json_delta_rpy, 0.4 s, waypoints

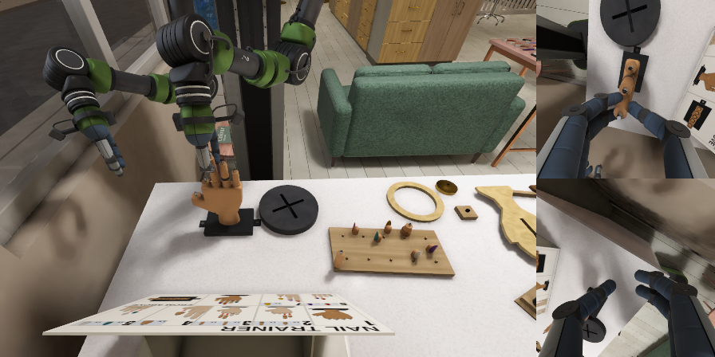R 352 -450 175, 20 7 -98, -92 -33 -21, 25, tips 0 -22 146, 12 21 147, -12 21 147. L 473 -218 225, -12 2 -99, 98 -17 -12, 4, tips 0 10 143, 12 -12 146, -12 -11 146. Camera 920 -194 584, -70 16 -69, 26 97 -3

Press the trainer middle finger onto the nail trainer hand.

{"right": {"position": {"x": 1.1, "y": 0.0, "z": -0.3}, "rotation": {"roll": -0.2, "pitch": -0.2, "yaw": 0.7}, "thumb": {"thumb_x": 0.0, "thumb_y": 0.2, "thumb_z": 0.2}, "index": {"index_x": 0.0, "index_y": -0.1, "index_z": 0.2}, "middle": {"middle_x": 0.0, "middle_y": -0.1, "middle_z": 0.2}}, "left": {"position": {"x": -1.3, "y": 1.5, "z": -19.5}, "rotation": {"roll": 0.2, "pitch": 0.3, "yaw": 0.0}, "grip": 0.00, "thumb": {"thumb_x": 0.0, "thumb_y": -26.1, "thumb_z": -16.1}, "index": {"index_x": 0.0, "index_y": 22.9, "index_z": -11.0}, "middle": {"middle_x": 0.0, "middle_y": 23.0, "middle_z": -12.0}}}
